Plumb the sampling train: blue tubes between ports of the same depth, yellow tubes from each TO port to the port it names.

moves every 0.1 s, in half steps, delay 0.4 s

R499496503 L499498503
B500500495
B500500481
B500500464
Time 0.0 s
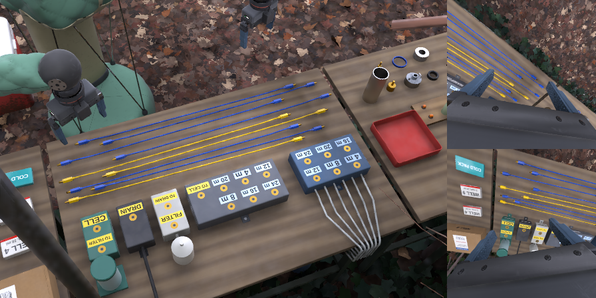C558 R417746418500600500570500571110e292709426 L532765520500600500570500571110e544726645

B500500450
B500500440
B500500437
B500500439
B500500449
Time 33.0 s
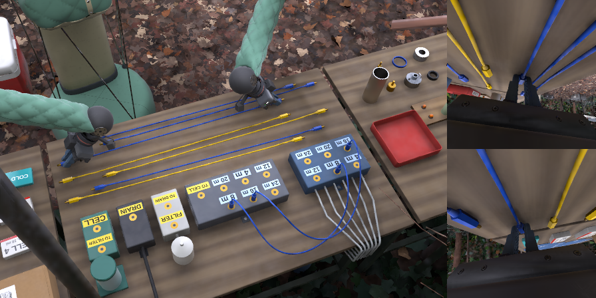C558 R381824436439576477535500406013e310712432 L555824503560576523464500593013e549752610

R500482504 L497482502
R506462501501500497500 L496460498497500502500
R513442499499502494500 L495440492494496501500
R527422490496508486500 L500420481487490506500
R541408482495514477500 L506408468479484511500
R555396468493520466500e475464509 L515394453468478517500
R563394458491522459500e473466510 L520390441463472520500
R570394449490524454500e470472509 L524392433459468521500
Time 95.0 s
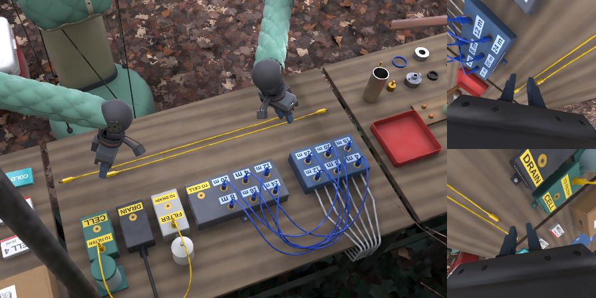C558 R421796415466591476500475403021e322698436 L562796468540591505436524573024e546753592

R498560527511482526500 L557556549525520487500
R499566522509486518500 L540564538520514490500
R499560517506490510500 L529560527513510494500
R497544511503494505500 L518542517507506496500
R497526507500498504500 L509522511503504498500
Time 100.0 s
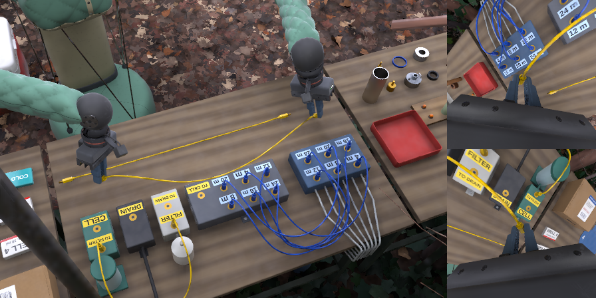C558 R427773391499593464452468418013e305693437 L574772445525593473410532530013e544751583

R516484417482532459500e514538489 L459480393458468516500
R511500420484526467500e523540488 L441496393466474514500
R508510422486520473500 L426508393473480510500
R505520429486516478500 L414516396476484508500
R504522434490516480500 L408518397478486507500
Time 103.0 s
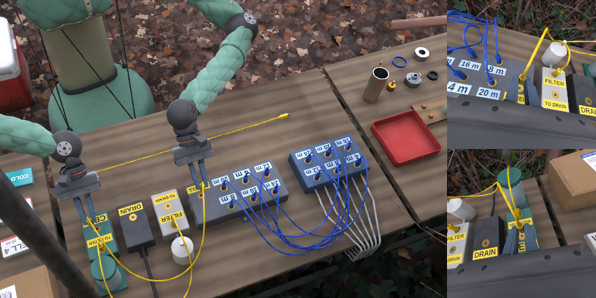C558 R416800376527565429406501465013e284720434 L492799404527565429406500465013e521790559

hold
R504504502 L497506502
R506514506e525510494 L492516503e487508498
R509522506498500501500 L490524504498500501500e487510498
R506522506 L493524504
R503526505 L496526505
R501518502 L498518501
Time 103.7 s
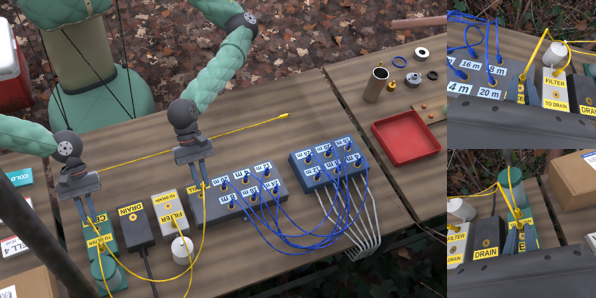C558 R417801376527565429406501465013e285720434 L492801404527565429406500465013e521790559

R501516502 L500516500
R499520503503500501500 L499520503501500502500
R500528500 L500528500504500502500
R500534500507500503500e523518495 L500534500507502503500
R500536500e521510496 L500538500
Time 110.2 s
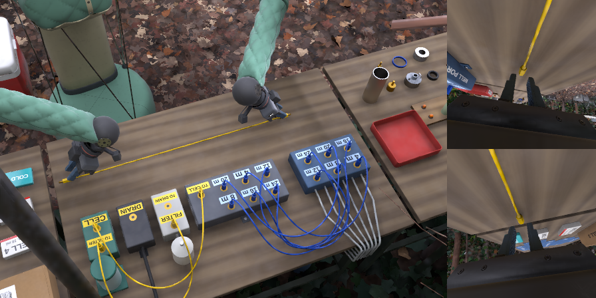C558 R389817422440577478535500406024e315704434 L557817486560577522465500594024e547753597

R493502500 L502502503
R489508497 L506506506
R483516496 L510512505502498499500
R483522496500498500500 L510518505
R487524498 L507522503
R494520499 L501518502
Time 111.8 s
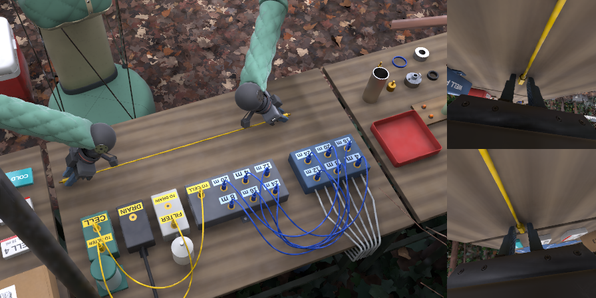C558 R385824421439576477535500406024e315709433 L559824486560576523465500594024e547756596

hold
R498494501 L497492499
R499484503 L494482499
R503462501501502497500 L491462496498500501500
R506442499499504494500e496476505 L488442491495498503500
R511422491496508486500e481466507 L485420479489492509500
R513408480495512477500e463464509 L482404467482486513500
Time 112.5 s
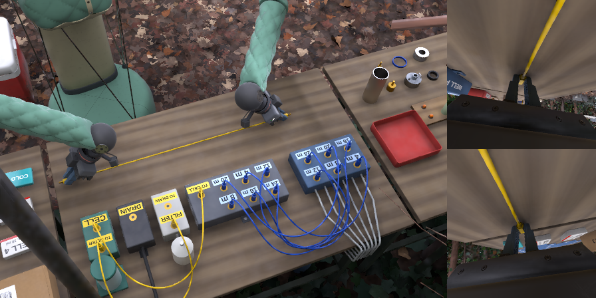C558 R386823421439576477535500406013e314708433 L559823486560576523465500594013e547755597

R518396465493518466500e445466511 L481394451475482520500
R524390455492522458500e436472511 L480388437466478526500
R528394447490526454500 L482390429461474529500
R533400439490528450500 L485398422460474530500
R538412429488528446500 L492412411456472532500
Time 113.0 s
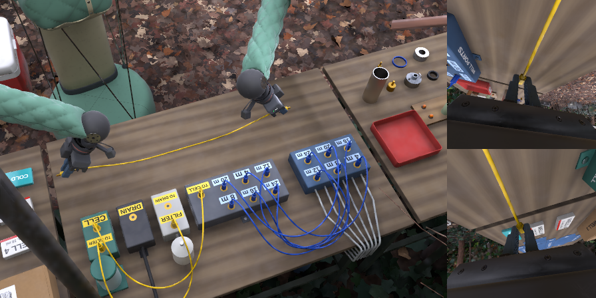C558 R389802417451585479526492404013e303697436 L556802479550585517456508589013e547750595

R541428418487530445500e459516502 L496428399455470533500
R545444406487532442500e468526498 L500442387452468537500
R550454398488532439500e474534495 L503452380451468538500
R549460397486532440500e483542492 L505458379449468536500
R549460397486532440500e492540491 L506458381450468533500
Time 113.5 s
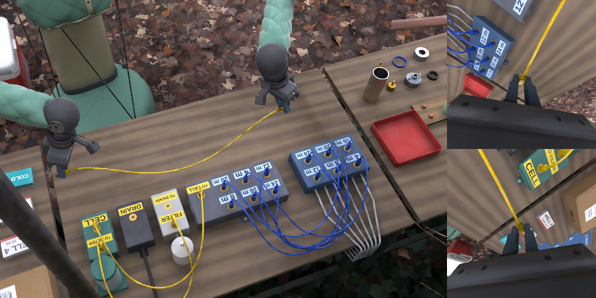C558 R399778399488597479493478403013e285694439 L553778457523597492431522569013e545747586

R551462400486532440500 L499460381452468532500
R551468407488530446500 L488466383456472532500
R551482419489524455500 L467482386462476526500
R557496432489518464500 L447494392469480519500
R559510444492514472500e563534480 L426506396478484514500
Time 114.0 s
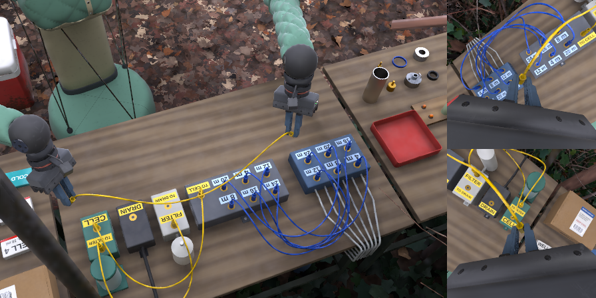C558 R413767372531589466454482413013e278702438 L554767424499589454408517536013e540752572

R562516452493512478500 L411516398481488512500
R560522460494510483500 L404522402485490510500
R560522465494510483500 L400522407485492510500
R554526481495508484500 L398520422486492508500
R543526501497506488500 L397522449490492506500
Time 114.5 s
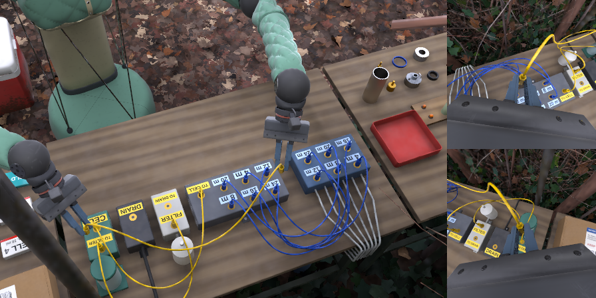C558 R427767354549574453436494423013e286709435 L540766395493573432402506517013e530759555

R528528534497504492500 L392524485493496504500
R519528564499502494500e516520495 L384526514495498503500
R508532585499502498500e499518498 L382528538
R502532593e496522498 L381532551
R500540599e496524498 L380538553
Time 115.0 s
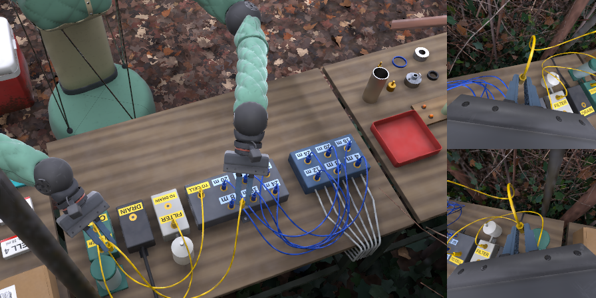C558 R440773351555566448431500428013e295715433 L513773378493566425400501510013e520766543

R500542592e496528498 L390542550
R500550580e502534496 L403550544
R500558561e508542495 L425556535
R501562544e513546494 L448562526
R501556528e516540495 L469556515
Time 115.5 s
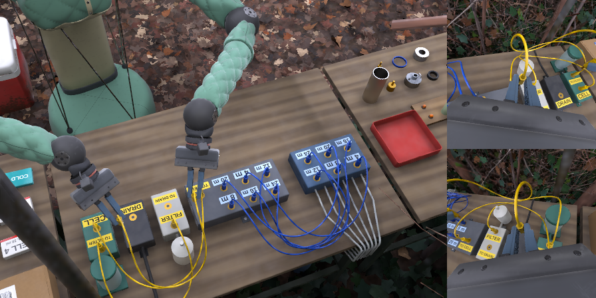C558 R441783374555565447430500429013e290719433 L481783389493565424400500509013e520777549

R501542516e518530496 L482542509
R502524511 L490524506
R500510507 L496510505
hold
hold
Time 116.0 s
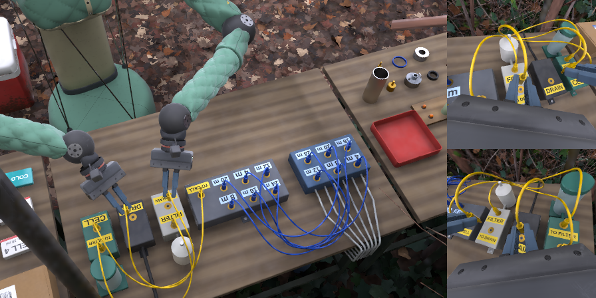C558 R441798384555565447430500428013e290727432 L469798394493565424400500509013e518786552

hold
hold
hold
R502496503 L502498503
L503498505
R502496503
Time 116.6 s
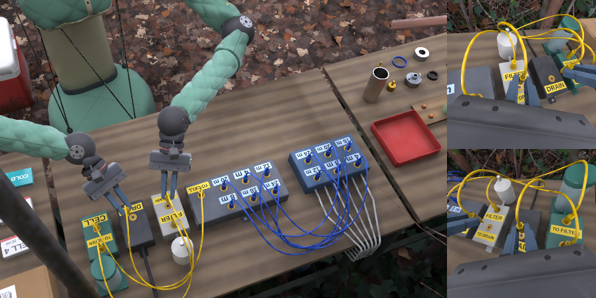C558 R441800384555565447430500428013e290728432 L468799395493565424400500509013e518787552

hold
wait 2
R503506505 L498504504498500501500
R507516507 L495514503
R508524509 L493522504498500501500
R508526509 L493524504
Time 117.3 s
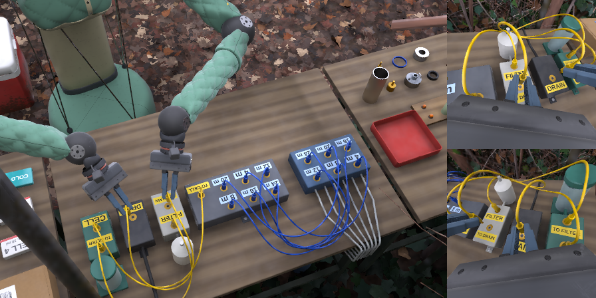C558 R441800385555565447430500428013e290728432 L468800395493565424400500509013e518787552

R504522507e520518497 L495524503
R501518506e517516497 L499520503
R500518504e517514497 L499518503
R501520502501500502500e524514497 L499518503503500501500
R501526502502500503500 L501528502504500500500
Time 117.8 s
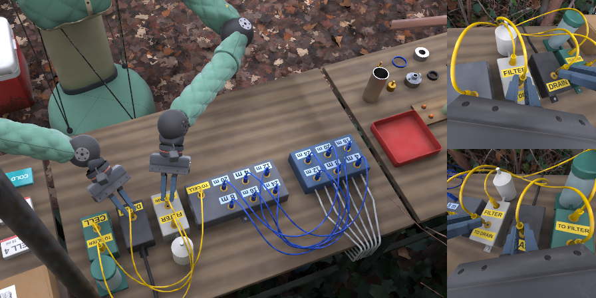C558 R442806386555565447430500428013e292732432 L467806395493564424400499509013e517791553

R501532502505500504500 L501536502507500500500
R501536502 L501538502509500499500
R501538502506498506500 L500542500
R501534502 L500542500
R501532502
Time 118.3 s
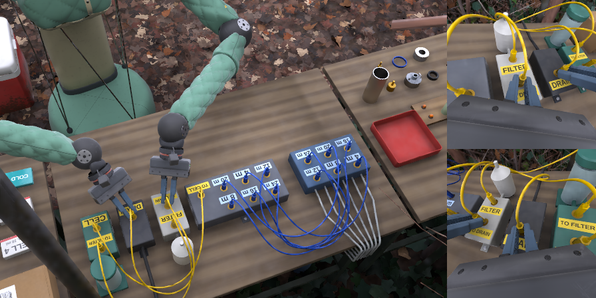C558 R442810386554565447430500429013e293735432 L467808395493564423400499509013e516792554

R501522502505500504500 L499522503507500500500
R501510502502500503500 L499510503504500500500
R501500502501500502500 L499502503503500501500
R501494502500500500500e511492498 L499494503500500500500
R501492502e513494499 L499492503
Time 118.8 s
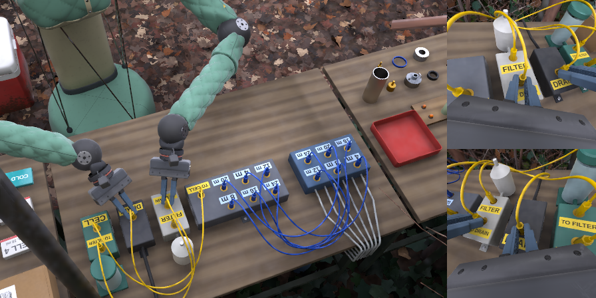C558 R442810386555565447430500428013e294736432 L467810395493564424400500509013e515793553

hold
hold
hold
hold
R500494504 L500494504
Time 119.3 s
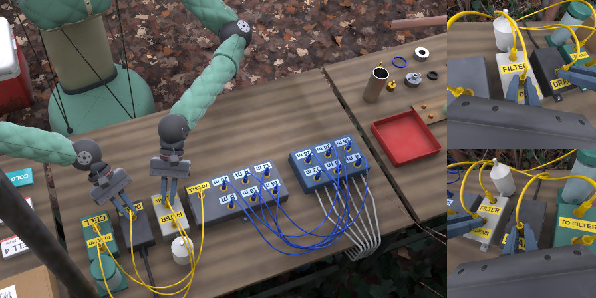C558 R442810386555565447430500428013e293734432 L467810395493564424400499509013e516793554

hold
R500494504500500500500
hold
R499494503500500500513 L500494504500500500513
hold
hold
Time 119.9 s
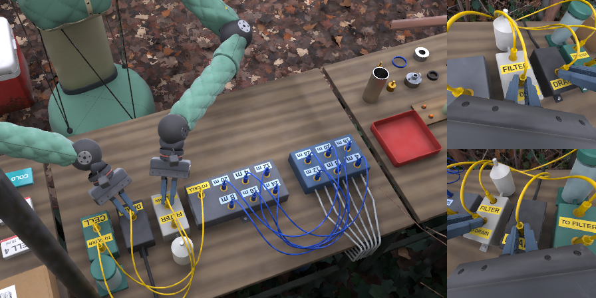C558 R442810386555565447430500428013e293734432 L467810395493564424400500509013e516793554

hold
R499498503 L500498504
R497490507 L501490509
R491474512 L503474517
R482458521 L512456530500496500500
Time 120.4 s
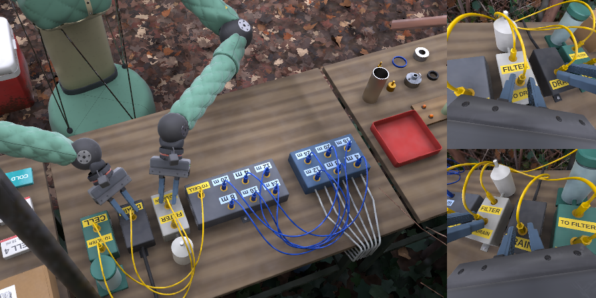C558 R442809386555565447430500428026e292734432 L467809396493564424400500509026e516792554

R474444530e479476504 L525446544501490502500
R466428540e466464507 L547444553506480501500
R464416548e463460509 L572448559510470501500
R460410553e460460511 L597452562512458500500
R462416552e462462512 L614464561512456500500
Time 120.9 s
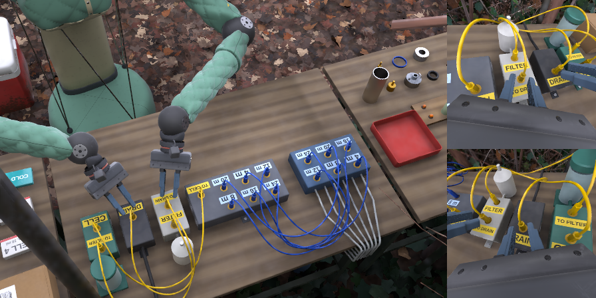C558 R439802390555565447430501428026e287730433 L469801401495565424400499506026e520790558

R466422547500500500500e467466511 L626474558510462501500
R475438539e479478508 L630482553508472502497
R485456528e489484505 L634488549506484501497
R489474516 L636494545503492501500
R495486508 L635494543
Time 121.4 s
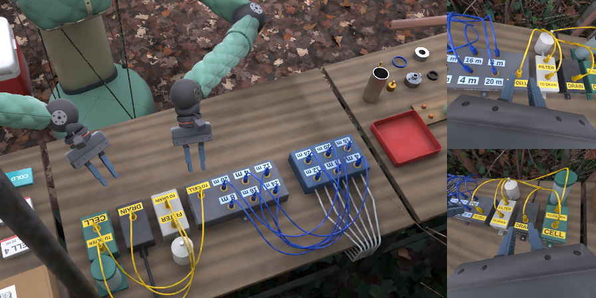C558 R428781402555565447430501428026e274719436 L495791417519571432404499473026e529784568

L635496543
L635496543
L637496542
L633496540
L634494541499500498500e515480535
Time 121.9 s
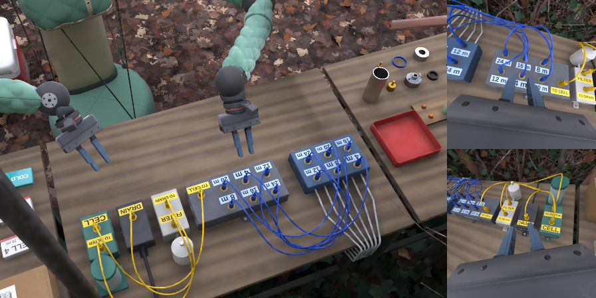C558 R426775406555565447430500428026e271716437 L531789428523573436406499465023e538779585

L634496541
L633494540
L628500536
L624504529
L613512515
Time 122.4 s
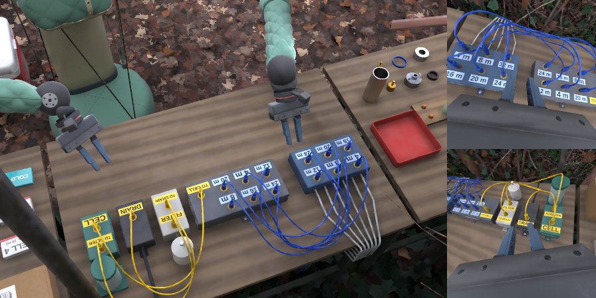C558 R426775406555565447430500428026e271716437 L567789439523573436406499466023e543773599

L599522500
L579530484
L558534476
L537532472
L521526477
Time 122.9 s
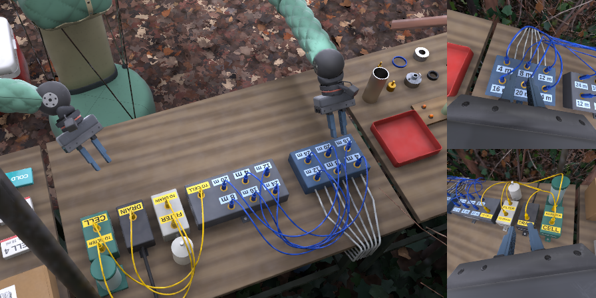C558 R426775406555565447430500428026e271716437 L599793445523573436406499466023e544771599

L508516486
L499506491
L498500497
hold
hold
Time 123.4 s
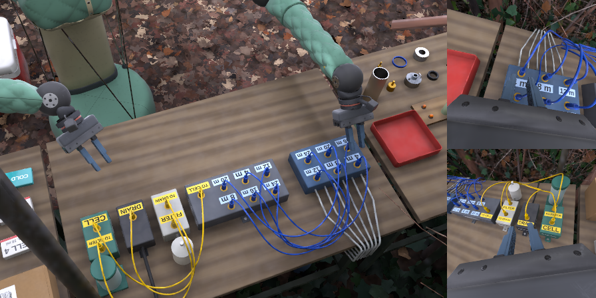C558 R426775406555565447430500428026e271716437 L610801439523573436406499466023e541772589

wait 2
R496498500 L496494500
L493494500
R496498500
R496498500
hold
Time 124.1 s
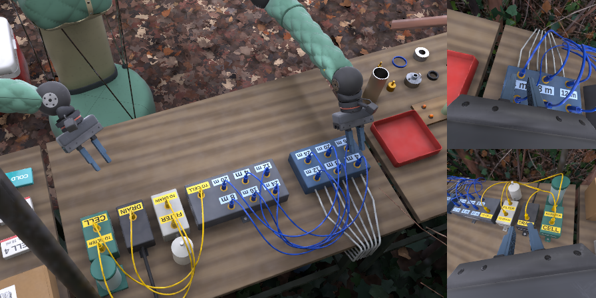C558 R426775406555565447430500428026e271716438 L610802438523573436406499465023e541772588

hold
L499500498
L501504494
L502512487
L501518483
L503522482
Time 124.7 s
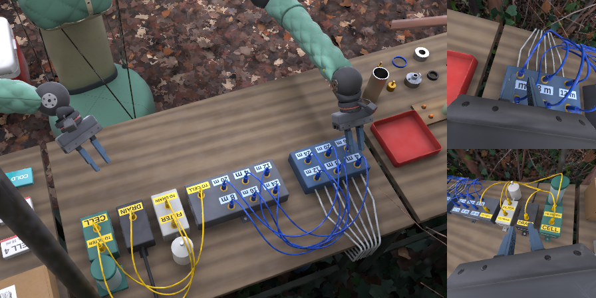C558 R426775406555565447430500428026e271716438 L610802438523573436406500465023e541773587

L504520483
L503514489
L499510491
hold
L497498499
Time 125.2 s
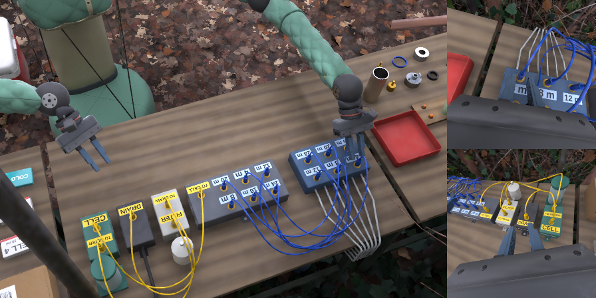C558 R426775406555565447430500428026e271716438 L611807434523573436406499465023e538774582

L498496501500500500477
hold
hold
hold
hold
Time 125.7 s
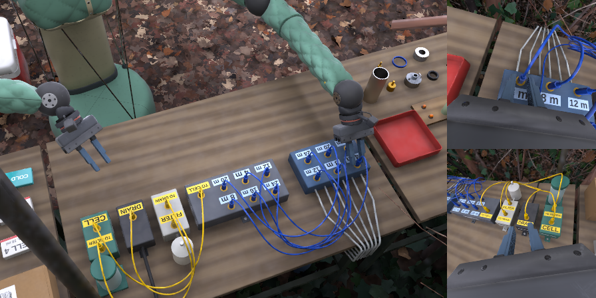C558 R426775406555565447430500428026e271716438 L612810433523573436406499466023e538774580

hold
L497500502
L498508501503500501500
L497518499
L497528499504500502500
L497538499505500504500
L497544499508500505500
hold
